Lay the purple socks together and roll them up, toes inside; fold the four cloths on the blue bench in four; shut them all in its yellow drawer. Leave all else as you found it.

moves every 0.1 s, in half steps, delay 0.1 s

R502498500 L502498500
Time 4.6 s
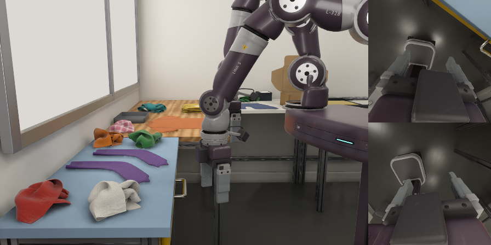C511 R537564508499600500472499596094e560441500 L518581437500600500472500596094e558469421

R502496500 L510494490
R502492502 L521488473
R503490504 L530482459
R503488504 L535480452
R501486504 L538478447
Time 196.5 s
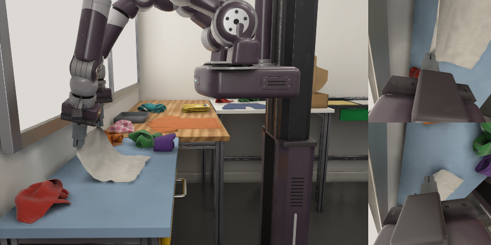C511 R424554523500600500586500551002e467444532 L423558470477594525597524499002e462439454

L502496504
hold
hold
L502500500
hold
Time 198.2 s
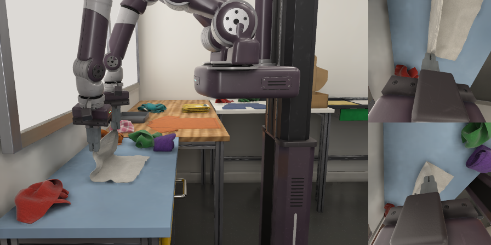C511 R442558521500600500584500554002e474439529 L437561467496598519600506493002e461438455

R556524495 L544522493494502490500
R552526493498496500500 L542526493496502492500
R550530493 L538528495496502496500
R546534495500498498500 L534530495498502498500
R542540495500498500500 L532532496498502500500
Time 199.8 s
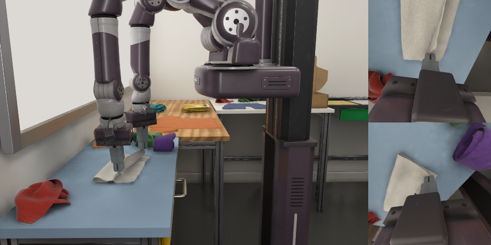C511 R463575518500600500582500557002e475449522 L453575465507599514599495489002e457449456

R510508498 L516504500500500478500
R512510498500498500500 L518504498500500476500
R510512498 L518506496498500474500
R506516500e506518500 L510512496498500482500e492516500
R504518500500498500500e508520502 L502520498500500496500e494514498
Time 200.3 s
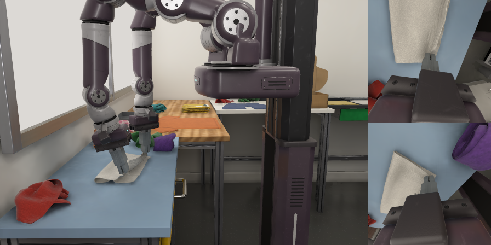C511 R465578517500600500581500558002e476452522 L456577464527595513596475490002e455454455

R504514500e504518500 L500520500500500506500
R504510500e504514502 L500516498500500508500e498508500
R502508500 L498510498
hold
L502502500498500502500
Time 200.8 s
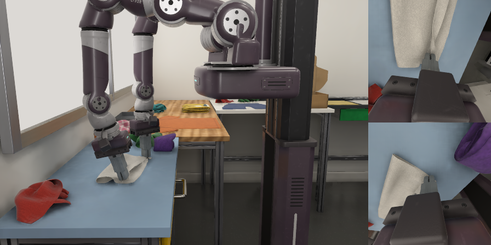C511 R465581517500600500581500559002e477455522 L455581464523596514597478490002e454457455

hold
L502498502
hold
L502498500502500498500
R502498500 L502494500506500494500
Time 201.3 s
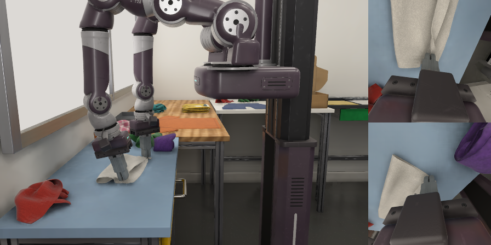C511 R465581517500600500581500559002e477455522 L455581464522597513597479490002e454457455

R502494500 L502488500510498488500
R502490502500500502500e510494506 L500484502514498480500e498504490
R500488502e512494506 L500482500516498474500
R502488502e508494506 L500482500516498470500
R502490500 L500486500516498468500
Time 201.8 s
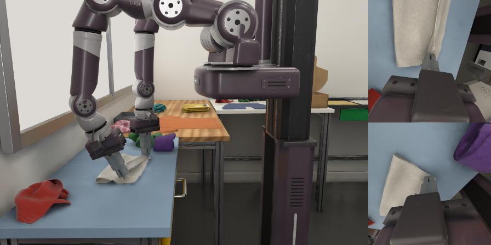C511 R465579517499600500581500559002e479454523 L455577464540588525591461488002e453461450

R500490500 L500488500511498466500
R500490500 L500488500509498466500
R502492502 L502490500508498474500
R502494502 L502494500506498482500
L502496502504500490500
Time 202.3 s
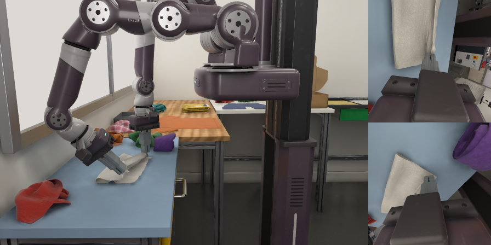C511 R465577517499600500581501559002e480452523 L455575464561572533579440485002e452472446

hold
R502498502
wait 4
R504500502
hold
hold
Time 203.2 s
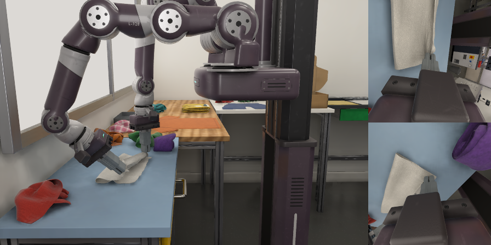C511 R465577517500600500581500559002e480452523 L455575464562571533578439484002e452473446

hold
R504500500 L502502500498500508500
R504504500 L504504500494500516500
R504506500 L506506500492500522500
R504506500 L506508500490500524500
R504506500 L506508502488502528500
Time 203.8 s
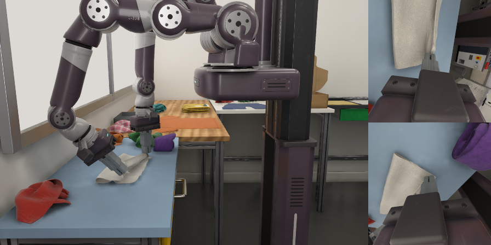C511 R466578517500600500581500559002e480453522 L456577464553579530585449487002e452466448

R504506500 L506510502488502530500
R504508500 L506512502490500528500
R504508500 L504512502492500528500
R504506500 L504510502494500522500
R504504500 L504506500494500516500
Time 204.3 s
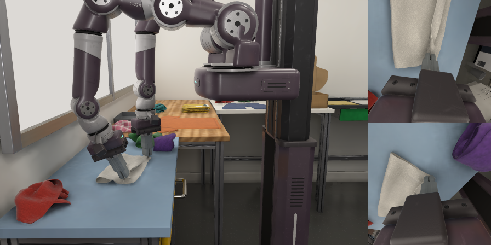C511 R466580516500600500581500559002e479455522 L456580464532592523595469490002e454460451

L504502500
hold
hold
L502498500
R502498500500498500520 L502498500500500500520
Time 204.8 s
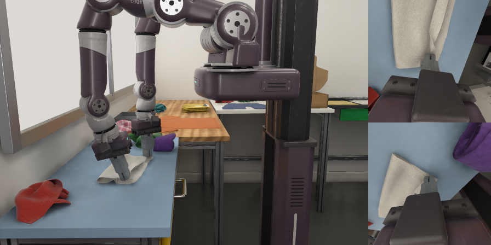C511 R466581516500600500581500559002e479455522 L457581464526594521596476490002e454458452

hold
hold
hold
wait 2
R502498502 L502498500
R504488506 L502490496500500502500
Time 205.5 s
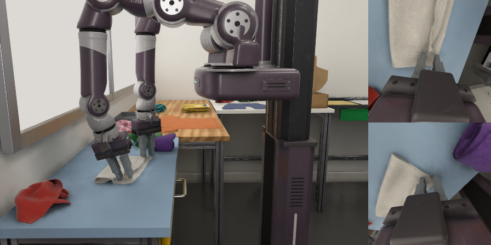C511 R467581516500600500580500559022e479455522 L457581464526594521596476490022e454458452

R506474510498500498500 L502478490500500506500
R508462518 L500470480502498510500
R508458524 L500466474504496514500
R502456528 L498466470504494516500
R496456530 L496466468504492516500
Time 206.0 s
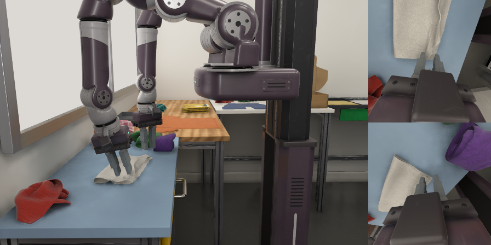C511 R468573521500600499580500560022e482446527 L456574459517596523598484492022e457449445

R494458532 L494466468502492518500
R492460530 L494468470500494518500
R494468524 L496474476500496514500
R496478518 L498482482500498510500
R498488510 L500490490500498504500
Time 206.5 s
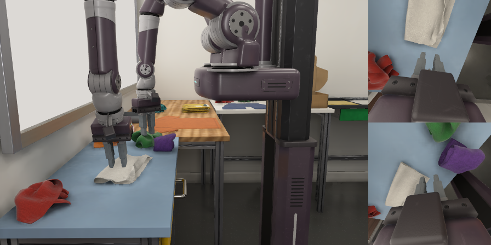C511 R466562528500600499580500560022e485438534 L454566451501597525600499498022e463441437

hold
L502498502500500500500
hold
hold
hold
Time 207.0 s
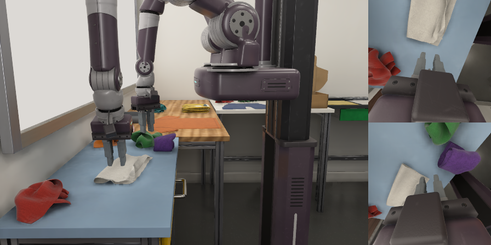C511 R465562529501600499580500559022e485437534 L454565450500597525600500498022e463441437

hold
R500490516500494500500 L500504512498494500494
R499480534500486500500 L496508526498486500500
R497472548500478502500 L497512538496480500494
R495466558500472502500 L497516544494476500500
R493464562502470500500e503468540 L495516546492474500497
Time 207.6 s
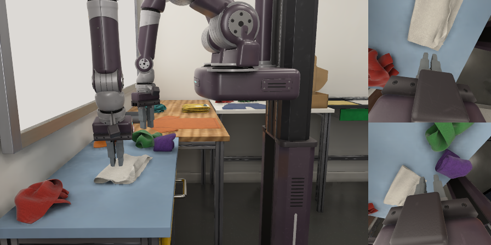C511 R465557537500600499572501569022e487433541 L453568456498597523600500510010e462443445

R495466562502472500500 L495516546494474498500
R495472564502472500500 L497518544494474498497
R495476568502470500500 L501522542494474500500
R495480570500470500500 L505522540496474500500
R497484568500472500500 L507522536496472500500
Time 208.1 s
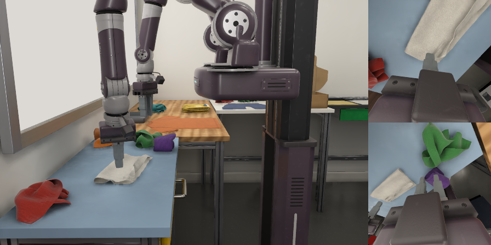C511 R463550553499600500553501585022e489427550 L452573467495598517595500532000e463447457

R495484568502474500500 L509526534496472500500
R495486566502474500500 L508526532498474500500
R497488554502478500500 L508520524500480498500
R499492536502484500500 L506512516500488500500
R500494518 L504506508500494500500
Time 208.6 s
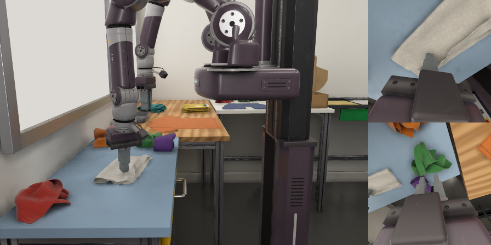C511 R461546571499600499530501595022e491426562 L454580477492599512584500554000e466455468

hold
hold
hold
hold
hold
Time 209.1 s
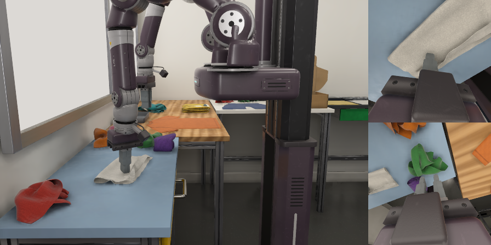C511 R461545573499600500528500596022e491426562 L454581477492599512583500556000e466455468

R500498498
hold
hold
R502498498
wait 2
Re488494504 L510498506500496500500
L518498516498494500500
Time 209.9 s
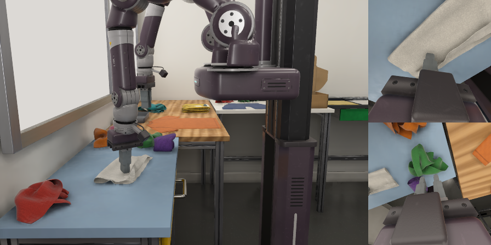C511 R461545572499600500528500596022e490425562 L454581478492599512583500556000e466455469

L524498526498492500500
L528498532500492500500
L523496536500494500500
L517498540500494500500
L515498542
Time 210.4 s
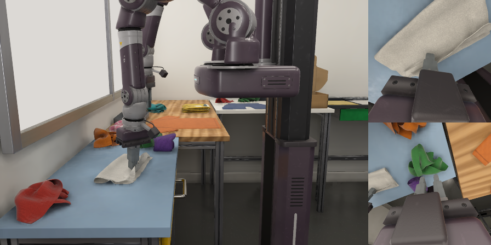C511 R461545573499600500528500596022e489425562 L459580485491599510579500561000e471454476

L515498542502496500500
L513500542
L511500542500496500500
L511498542
L511498542502498500500
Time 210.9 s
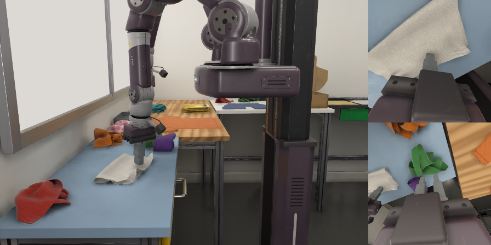C511 R461545573499600500528500596022e489425562 L463580498491599510576501565000e477455488

L511498542502496500500
L511498542
L511500542500496502500
L511500540500494500500
L513498540502494500500
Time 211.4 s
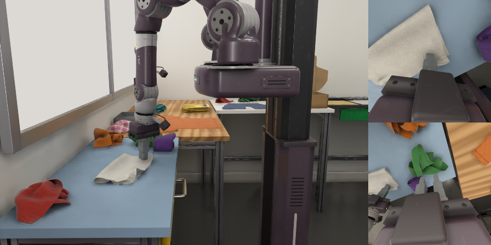C511 R461545573499600500528500596022e489425562 L465581510490599510574501567000e482456496

Re498500500 L513496540502494500500e524504520
L509490540500492500500
L507482536500486500500
L500474530500478502500
L494472522498472500500
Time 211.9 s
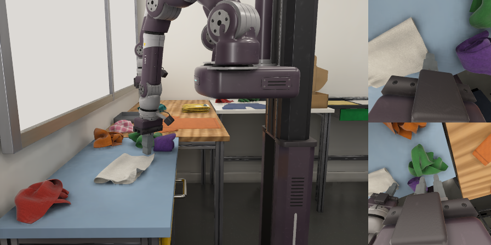C511 R461545573499600500528500596022e489425562 L467578521490599509567500574000e489455498

L486476510498468500500
L482482502496466498500
L480484496496466498500
L480484496496466498500
L480482496494466498500
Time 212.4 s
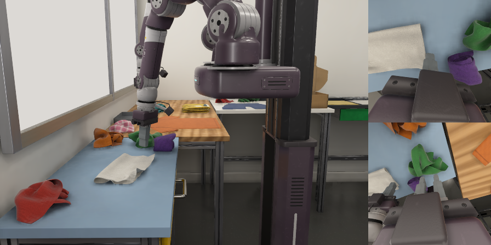C511 R461546573499600500528500596022e489425562 L463573523489599503544502590000e490454498

L482484496494468498500
L486488496496476500500
L490492496498482500500
L496494498
L500496498
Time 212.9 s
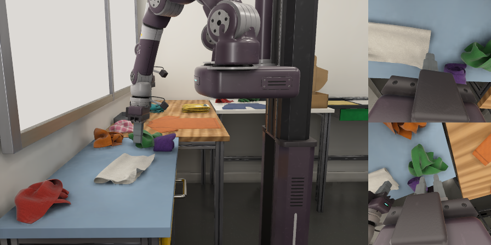C511 R461545573499600500528500596022e489425562 L458569523491599496518505598000e488453498

hold
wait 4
L502498496
hold
hold
hold
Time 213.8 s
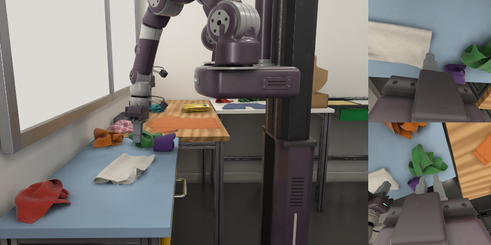C511 R461545573499600500528500596022e489425562 L458569522491599496518506598000e488453498

L504502478
L505504456502500498500
L505506438504500498500
L505508426504500498500
L507510422504500496500
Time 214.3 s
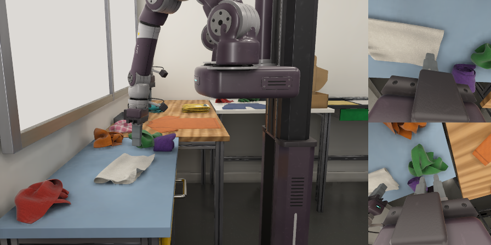C511 R461545573499600500528500596022e489425562 L459571510492600498519503598000e486451491

L507510420504500496500
L507514422
L507518422502500498500
L507524424
L507528428
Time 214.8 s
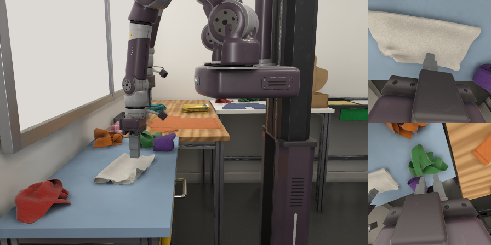C511 R461545573499600500528500596022e489425562 L460576489495600502519499598000e478451480

L507524444
L505516462
L502506480
hold
hold
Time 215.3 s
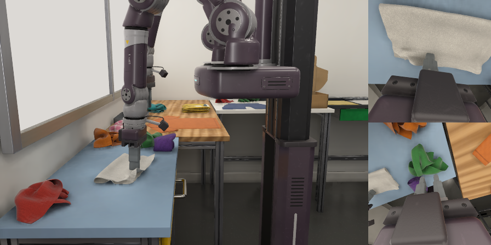C511 R461545572499600500528500596022e489425562 L461580480495600501519500598000e477455473

hold
L504500488
L506502474
L505502464
L507502458
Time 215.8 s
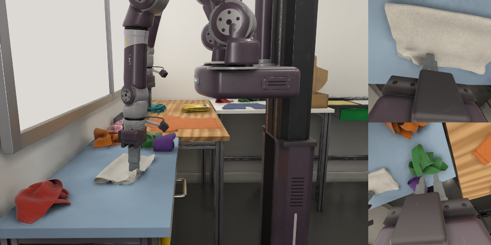C511 R461545573499600500528500596022e489425562 L461580476495600501519500598000e478455471

L505500454
L503500454
L503500454
L501498454
L499496454
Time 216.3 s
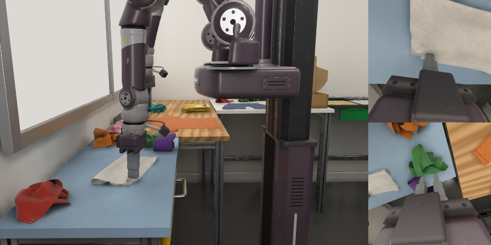C511 R461545572499600500528500596022e489425562 L462581463495600501519500598000e477455460

L495494456498502500500
L487484464498508498500
L480476474498514496500
L474470482498516496500
L472468486498518494500
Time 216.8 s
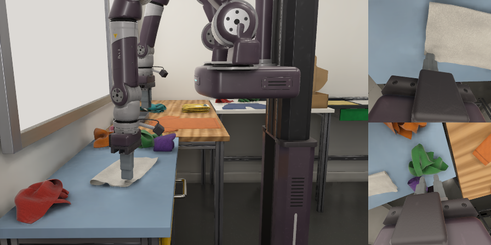C511 R461545572499600500528500596022e489425562 L458576454497600501527500596000e470450453

L468470492498518494500
L466476499498518494500
L468484502498514496500
L474492504498512498500
L476494506498510498500
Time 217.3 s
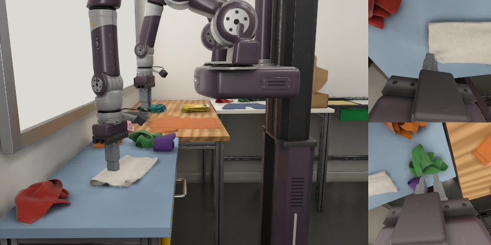C511 R461545572499600500528500596022e489425562 L449571454501600499542501591000e459445454

L470494510498510496500
L464492513500514496500
L466492513500514496500
L474494506500510498500
L486496502
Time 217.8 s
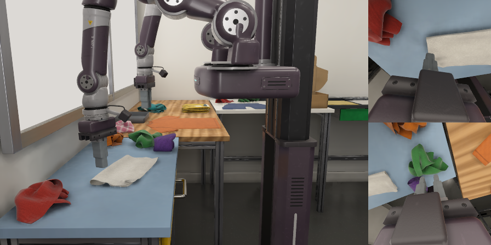C511 R461545572499600500528500596022e489425562 L441569457505600497551500586000e458445456

hold
hold
R496506480500494498506 L514498516500498502528
R487514460498486498500 L527498534500494504500
R481520444498482498500 L539500549500490504500
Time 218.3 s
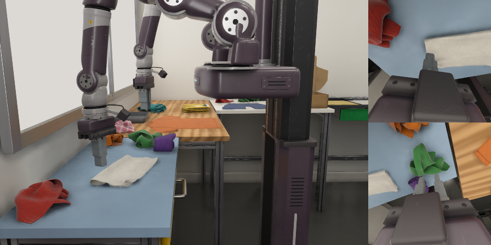C511 R460547568500600500523500597028e487426560 L443569460503600497550501587027e459444459

R479524434498478498500 L543498557500490506500
R481522438498480498500 L541498551500490506500
R483518448496484500500 L537498543500492504500
R485514452496486500500 L539500539500492504500
R483518448498484500500 L543502543500490506500
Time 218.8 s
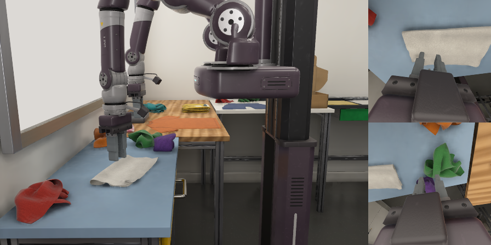C511 R454553553503600498507502600028e480432551 L452569474499600497542503591028e464443472

R481524436498480500500 L547502553500490508500
R479530428496478498500 L551508561500490506500
R481536426494480498500 L545512565500488504500e537514559
R483544428494482498500 L537516569498488502500
R487548430496484498500 L533520571498488502500
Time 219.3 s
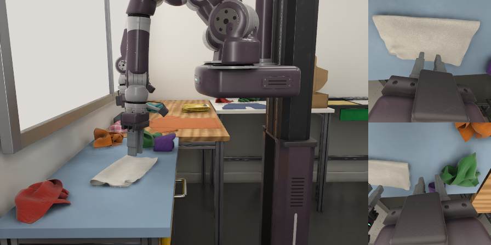C511 R449563534506600497489504599028e473441540 L463571491493600496532506595028e479446486

R491550432494486498500 L533522571498490504500
R493548432494486498500 L533520570498490504500
R495542440496486498500 L529516562498490504500
R495532454496490500500 L521512546500492504500
R496518470496494500500e496516490 L514508526e518514512
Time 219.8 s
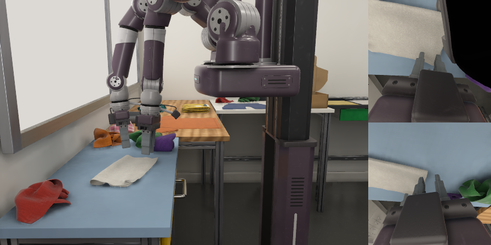C511 R447575518509599495477507597028e468454529 L469576509489599493523509597028e488452499

R498506486 Le508506502
L502498502500500500500
L502498500
hold
R502502498502498500500 L502502500498500502500
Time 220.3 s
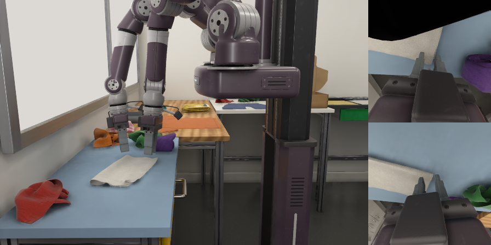C511 R446576517510599493475509596028e468455528 L470576511490599494522508597028e489453499

R502508498502492498500 L500508502498500506500
R502516498504488498500 L502514502500500508500
R502522498504488498500 L502520504500500508500
R502522498502490498500 L502520502500500506500
R502516498 L502514500500500504500
